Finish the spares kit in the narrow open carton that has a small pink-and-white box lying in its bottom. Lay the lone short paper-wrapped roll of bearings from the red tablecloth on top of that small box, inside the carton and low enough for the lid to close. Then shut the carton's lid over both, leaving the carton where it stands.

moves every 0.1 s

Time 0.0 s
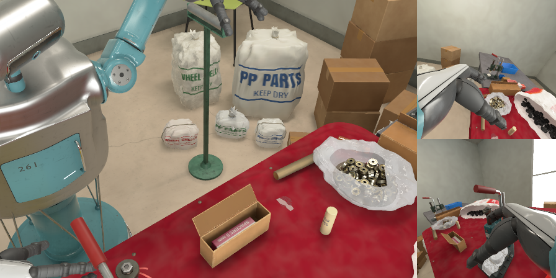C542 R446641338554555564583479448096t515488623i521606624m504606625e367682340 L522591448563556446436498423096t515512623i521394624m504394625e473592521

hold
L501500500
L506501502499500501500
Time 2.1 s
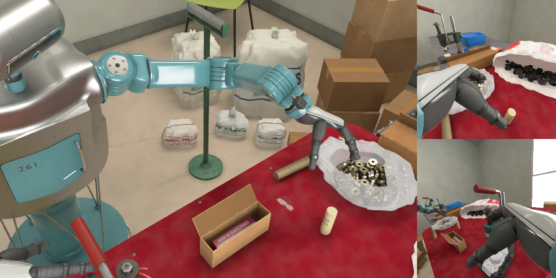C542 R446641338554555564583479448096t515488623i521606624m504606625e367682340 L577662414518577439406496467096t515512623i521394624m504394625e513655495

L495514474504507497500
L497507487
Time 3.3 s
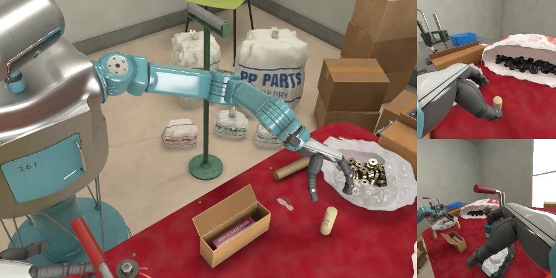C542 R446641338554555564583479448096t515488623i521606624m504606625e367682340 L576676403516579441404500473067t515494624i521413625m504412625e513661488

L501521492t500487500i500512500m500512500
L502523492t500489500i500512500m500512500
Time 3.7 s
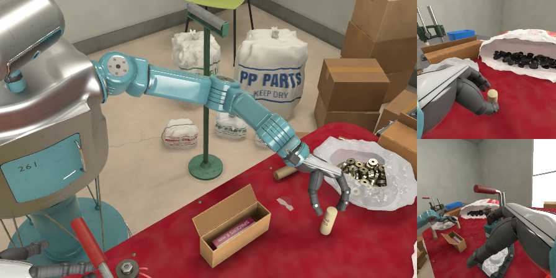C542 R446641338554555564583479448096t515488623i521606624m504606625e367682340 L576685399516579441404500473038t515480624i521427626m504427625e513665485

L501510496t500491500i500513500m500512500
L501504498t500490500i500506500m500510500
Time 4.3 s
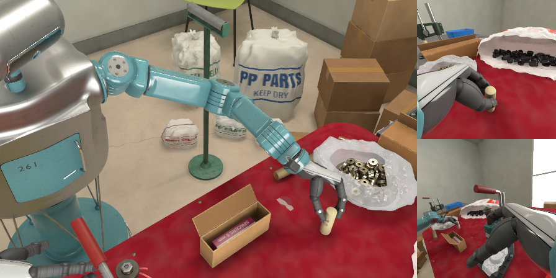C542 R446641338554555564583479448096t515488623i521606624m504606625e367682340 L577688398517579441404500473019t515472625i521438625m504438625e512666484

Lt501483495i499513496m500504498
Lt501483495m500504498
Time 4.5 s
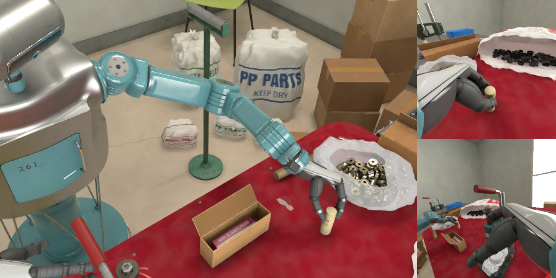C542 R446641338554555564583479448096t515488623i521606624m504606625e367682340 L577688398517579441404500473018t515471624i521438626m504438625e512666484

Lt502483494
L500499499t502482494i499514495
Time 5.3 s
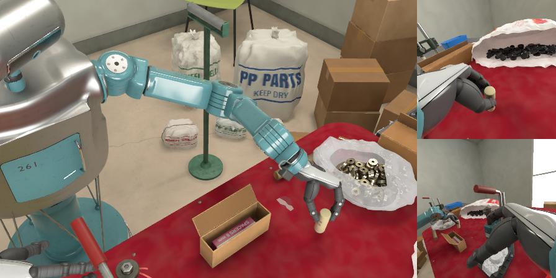C542 R446641338554555564583479448096t515488623i521606624m504606625e367682340 L571683393512591459401506485018t514471624i521439625m504438625e514663476

L488498488517508499500
L489500489517508499500i499517493m500507497
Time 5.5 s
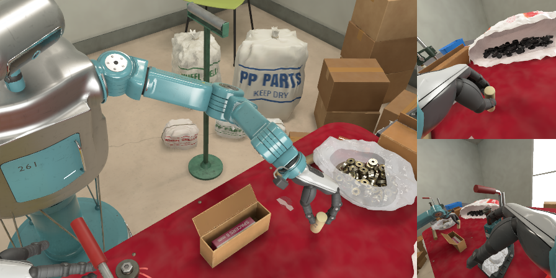C542 R446641338554555564583479448096t515488623i521606624m504606625e367682340 L568683391510595470401508492018t514471624i521438626m504438625e514661471

L489500489517509499500
L490500489517509498500
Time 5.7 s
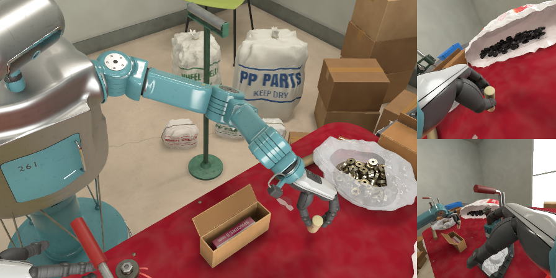C542 R446641338554555564583479448096t515488623i521606624m504606625e367682340 L566684389509598482400509500018t514471624i521439625m504438625e514660466

L490500489517508498500
L489501489517508499500
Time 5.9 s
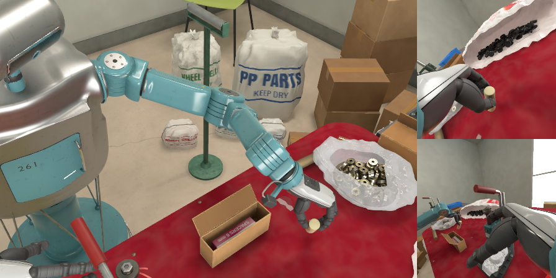C542 R446641338554555564583479448096t515488623i521606624m504606625e367682340 L564684387510599494401510507017t514471624i521439625m504438625e514659461

L489502489517508499500
L490503490517508499500
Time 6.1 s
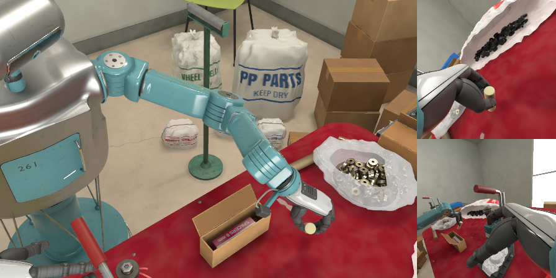C542 R446641338554555564583479448096t515488623i521606624m504606625e367682340 L562685385510599506401509514017t514471624i521439625m504439625e513657456

L490505490517508499500
L490507490517508499500
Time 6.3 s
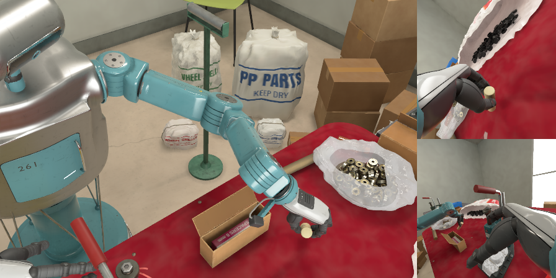C542 R446641338554555564583479448096t515488623i521606624m504606625e367682340 L560686384511598518402508521017t514471624i521439625m504439625e512656451

L490509490516508498500
L491511491516508498500
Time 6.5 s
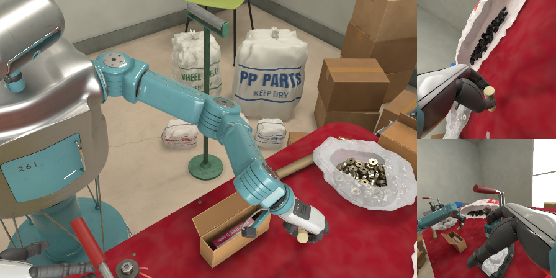C542 R446641338554555564583479448096t515488623i521606624m504606625e367682340 L558688382514595528404506527017t514471624i521439625m504439625e510655447

L493514493516508499500
L495515494514507499500t505476491
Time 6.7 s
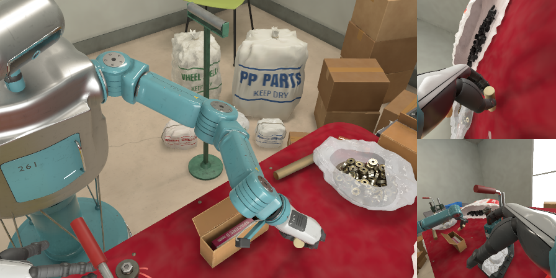C542 R446641338554555564583479448096t515488623i521606624m504606625e367682340 L556691381516591538406503533017t514471624i521439625m504439625e508656442

L496515496511505499500
L497515498508504499500
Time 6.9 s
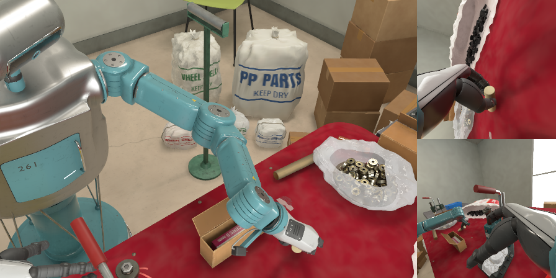C542 R446641338554555564583479448096t515488623i521606624m504606625e367682340 L556694381518588544407501537017t516471624i521438625m504439624e507656439

L499514499
L500513500
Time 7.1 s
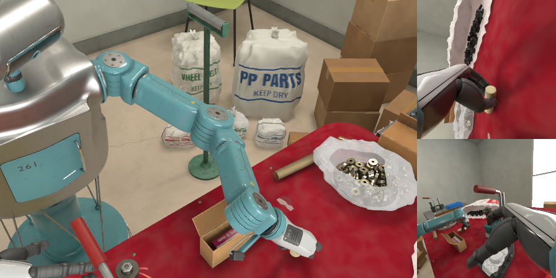C542 R446641338554555564583479448096t515488623i521606624m504606625e367682340 L556697380519587546407500538017t517471624i521438625m504439624e506657438

L500513500t502477492i499518493m500504499
L500512501500500500500
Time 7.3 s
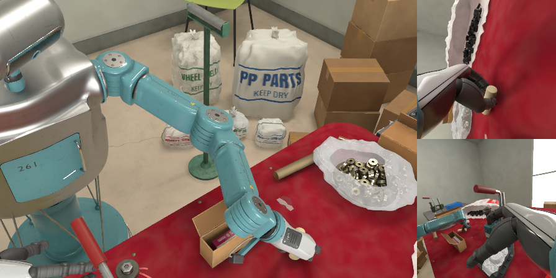C542 R446641338554555564583479448096t515488623i521606624m504606625e367682340 L556699380519587546407500538018t517471624i521438625m504439624e505658438

L500508501
hold
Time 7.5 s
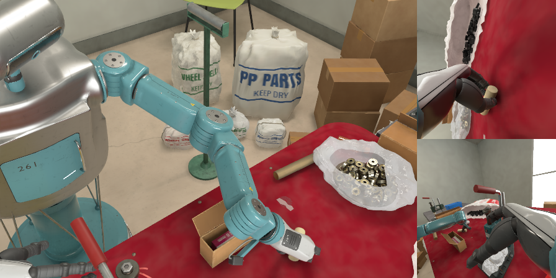C542 R446641338554555564583479448096t515488623i521606624m504606625e367682340 L556700380520586546408501538018t517471624i520438625m504439624e505659438

hold
Lt500488497i500509497m500502500
L501501501t500499500i501500500m500501500
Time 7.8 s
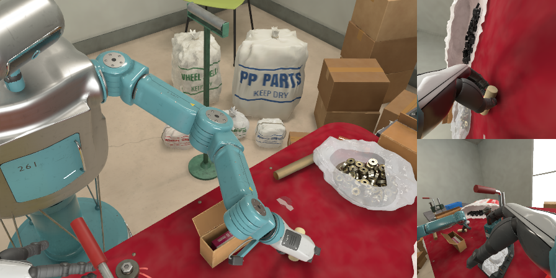C542 R446641338554555564583479448096t515488623i521606624m504606625e367682340 L556700380520586546408501538018t517472624i520438625m503439624e505659438

L501499501t500501500i500499500m500499500
L500497500500500501500t500501500i500498500m500498500
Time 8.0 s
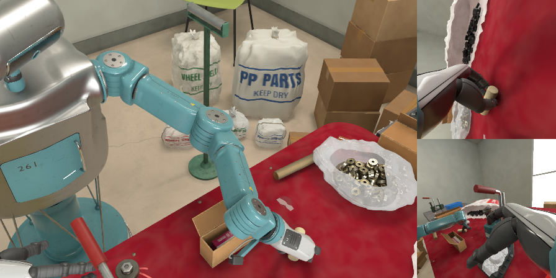C542 R446641338554555564583479448096t515488623i521606624m504606625e367682340 L556700380520586546407501538021t517474624i521438626m503438624e505659438

L500491500500504501500t500501500i499498500m500497500e506493507
L499486501499509501500t500502500i500497500m500497500e510492514
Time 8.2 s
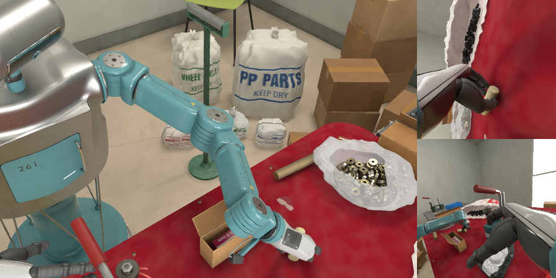C542 R446641338554555564583479448096t515488623i521606624m504606625e367682340 L556699380520586546408500540023t517474624i521436626m503437624e506658439

L499485502499514502500t499507500i500490500m500491501
L499487502499517503500t499512500i500485500m500486501
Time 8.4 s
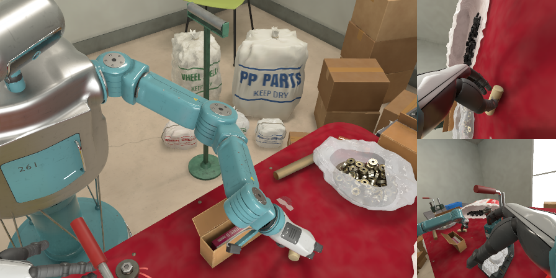C542 R446641338554555564583479448096t515488623i521606624m504606625e367682340 L556695381523587543413499549028t516476624i521433626m503434624e509657443

L500490502499518502500t499516500i500483500m500482501
L500494503499518502500t499518500i500483500m501481501
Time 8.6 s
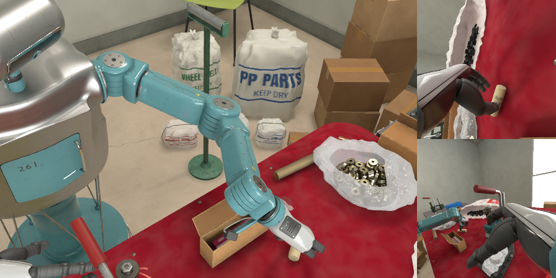C542 R446641338554555564583479448096t515488623i521606624m504606625e367682340 L556693381528588539420498560048t516485625i521422626m503423625e511656448

L500498504499518502500t500518500i501482500m501481500
L500499504499518503500t500516501i500482500m501481500
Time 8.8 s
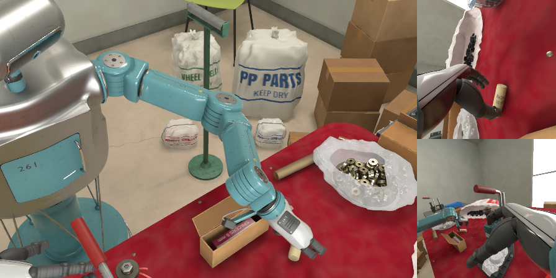C542 R446641338554555564583479448096t515488623i521606624m504606625e367682340 L556692382532588535429498570070t515496625i521411626m504411626e512657454

L500499504499518503500t500516498i500484498m500483499
L500500505499518502500
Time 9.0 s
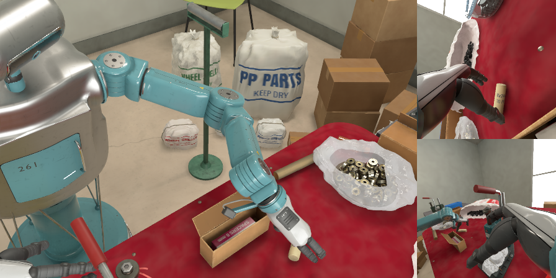C542 R446641338554555564583479448096t515488623i521606624m504606625e367682340 L556692382534589530439497579093t515507625i521398625m504399626e514657458

L500500505499518502500
L500500505499518502500m500498500
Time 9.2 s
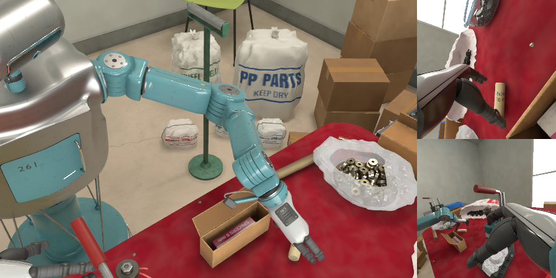C542 R446641338554555564583479448096t515488623i521606624m504606625e367682340 L556692383537590524450497587096t515511623i521398625m504394625e515657463

L500500505499518503500
L501500505499518503500t500501500
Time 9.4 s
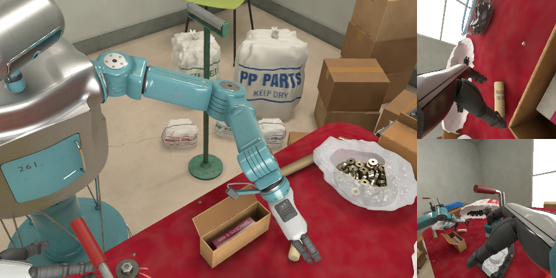C542 R446641338554555564583479448096t515488623i521606624m504606625e367682340 L556692384538591519463496593096t515512623i521398625m504394625e515657467

L501500505499519502500
L501501505499519502500
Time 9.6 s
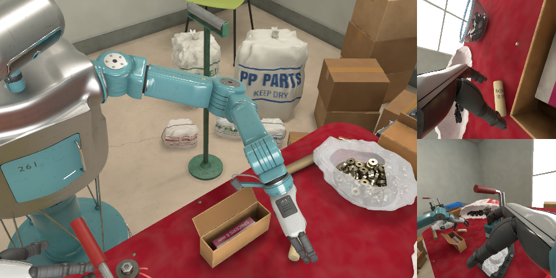C542 R446641338554555564583479448096t515488623i521606624m504606625e367682340 L556692385539591513476497597096t515513623i521398625m504393625e515657471

L500500504499518503500
L501500504500518503500e501495509
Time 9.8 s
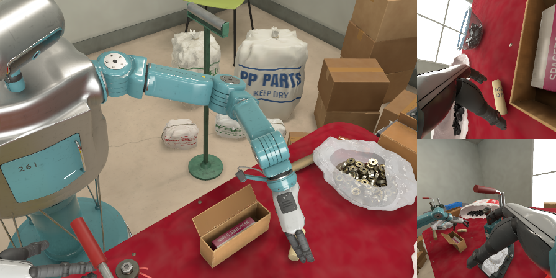C542 R446641338554555564583479448096t515488623i521606624m504606625e367682340 L556692385538592507489497599096t515512623i521398625m504393625e516657473

L501500503500518502500
L501500503499518502500
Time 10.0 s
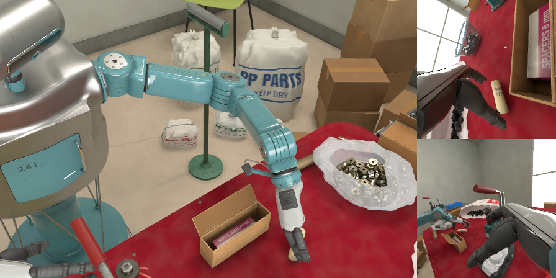C542 R446641338554555564583479448096t515488623i521606624m504606625e367682340 L556692386538593502503497600096t515512623i521398625m504393625e516655475

L500504502499518502500
L501508501499518502500
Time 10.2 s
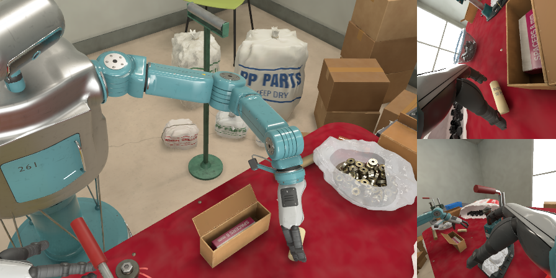C542 R446641338554555564583479448096t515488623i521606624m504606625e367682340 L556693386536593496516498599096t515512623i521398625m504393625e516656475

L501511501499516502500
L501514501499514502500
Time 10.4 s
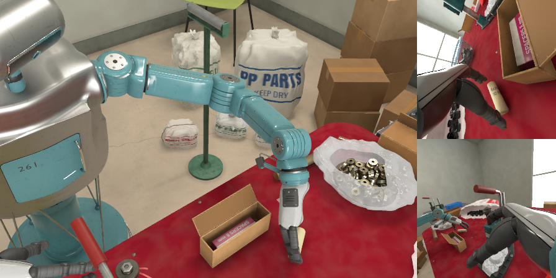C542 R446641338554555564583479448096t515488623i521606624m504606625e367682340 L556695386534594491528499596096t515512623i521398625m504393625e515657474

L500513501500510501500
L500510500500506500500
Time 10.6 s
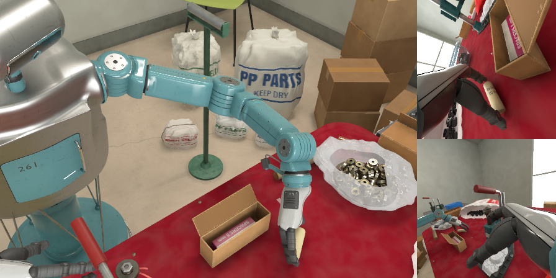C542 R446641338554555564583479448096t515488623i521606624m504606625e367682340 L556698386532594488536500593096t515512623i521398625m504393625e515658473

L500505500
L500502500
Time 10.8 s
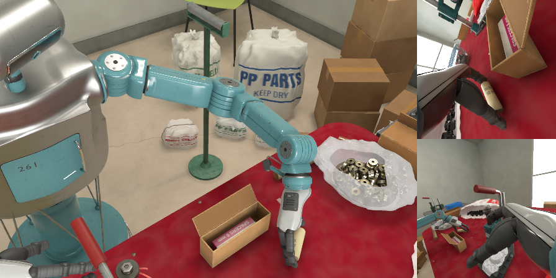C542 R446641338554555564583479448096t515488623i521606624m504606625e367682340 L556699386532594487538500593096t515512623i521398625m504393625e515659473

hold
hold
L500500500500498500500t500498501i501500500m500503500
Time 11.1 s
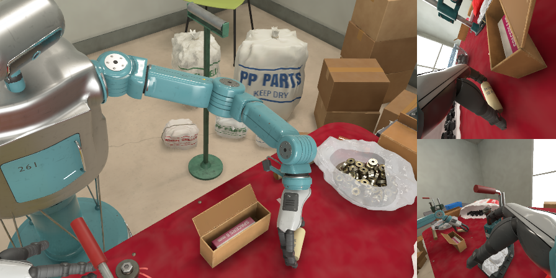C542 R446641338554555564583479448096t515488623i521606624m504606625e367682340 L556699386532594487538500593096t515512623i521398625m504393625e515659473

L500500500500496500500t500492501i500506500m500509500
Lt500489501i500509500m500513500
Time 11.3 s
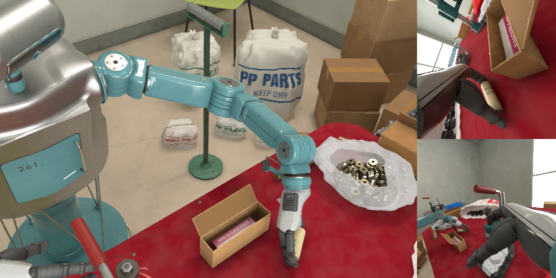C542 R446641338554555564583479448096t515488623i521606624m504606625e367682340 L556699386532594488535500594096t515509624i521400626m504397625e515659474

Lt500488500i500508499m500513500
Lt500494500i500502499m500501500
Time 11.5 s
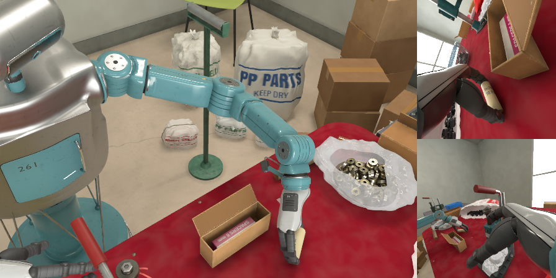C542 R446641338554555564583479448096t515488623i521606624m504606625e367682340 L556699386532594488534500594080t515502624i521407626m504406625e515659474

Lt500494502i500500501m500499501
Lt500484502i500507502m500502500
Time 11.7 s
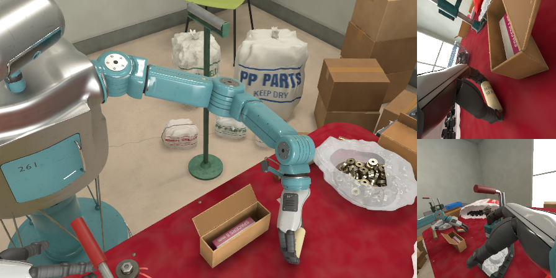C542 R446641338554555564583479448096t515488623i521606624m504606625e367682340 L556700386532594488534500594081t515501624i521406625m504404625e515659474

Lt501475501i500515502m500508500
Li500516501
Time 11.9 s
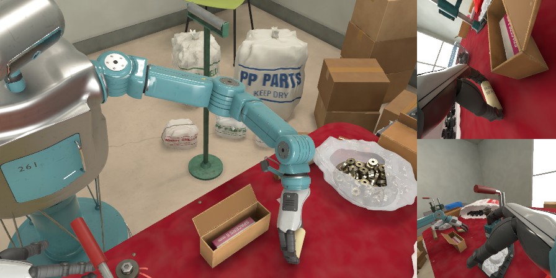C542 R446641338554555564583479448096t515488623i521606624m504606625e367682340 L556699386532594488534500594077t515498625i521406626m504405625e515659474

L500498500t501476499i499517500m500509499
L500495500i499517500
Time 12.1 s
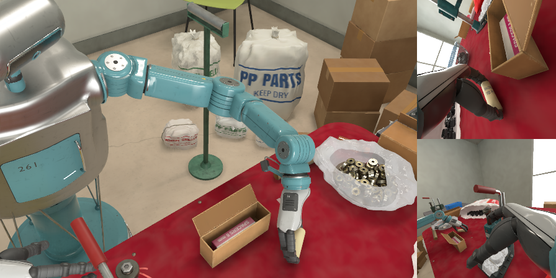C542 R446641338554555564583479448096t515488623i521606624m504606625e367682340 L556699386532594488534500594076t516498625i521407626m504406625e515659474

L500488500500501501500
L498479500501503501500m500508500
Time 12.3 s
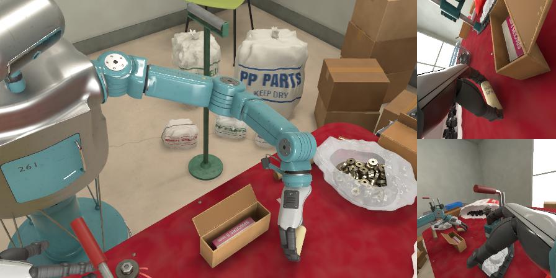C542 R446641338554555564583479448096t515488623i521606624m504606625e367682340 L556696386531594488535500593076t516498625i521407626m504406625e515658473

L492468501502508503500
L486461501503512504500
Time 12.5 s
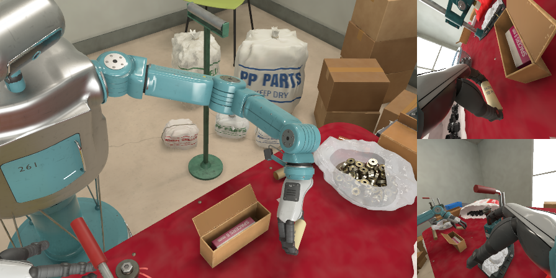C542 R446641338554555564583479448096t515488623i521606624m504606625e367682340 L554689386528595487542500591076t516498625i521407626m504406625e516656472

L479464502504515505500
L472472503504516505500
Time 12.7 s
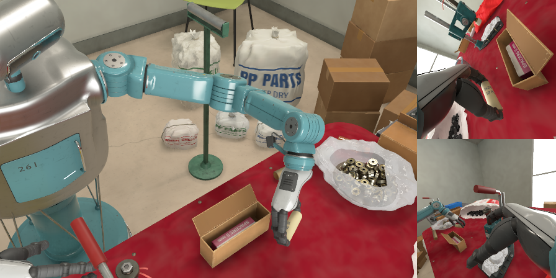C542 R446641338554555564583479448096t515488623i521606624m504606625e367682340 L549682387524596487552499585076t516498625i521407626m504406625e516653470

L467481503504517506500e501489494
L465487504505517506500
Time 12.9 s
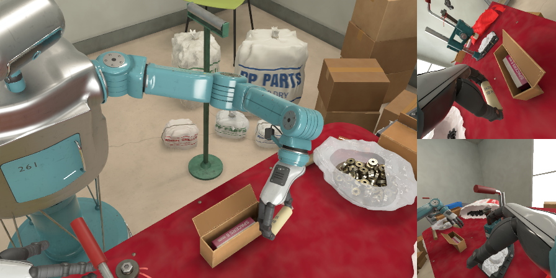C542 R446641338554555564583479448096t515488623i521606624m504606625e367682340 L541678387518598487562499578076t516498625i521407626m504406625e516651469

L462492504505516505500
L461496504504515505500
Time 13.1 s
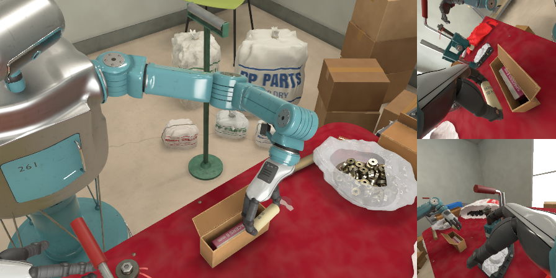C542 R446641338554555564583479448096t515488623i521606624m504606625e367682340 L533677388514598489571498570076t516498625i521407626m504406625e516650468

L463498504503512505500
L468501503503509504500
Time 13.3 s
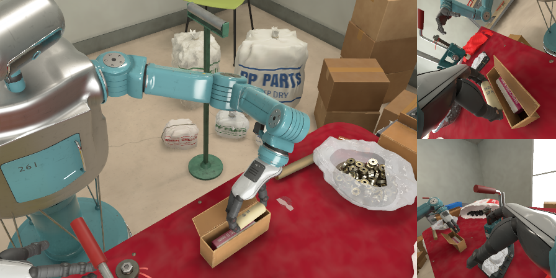C542 R446641338554555564583479448096t515488623i521606624m504606625e367682340 L525677389510599490577499564076t516498625i521407626m504406625e516650468

L478506502502505502500
L487509501
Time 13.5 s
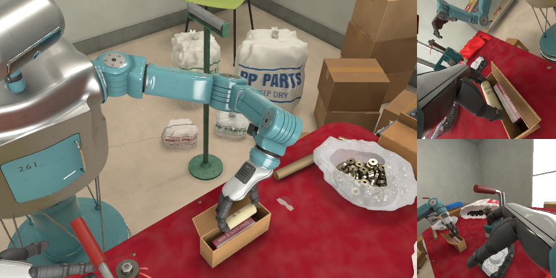C542 R446641338554555564583479448096t515488623i521606624m504606625e367682340 L521678389508599491578499562076t516498625i521407626m504406625e516651468

L495507501500501501500
L498502500
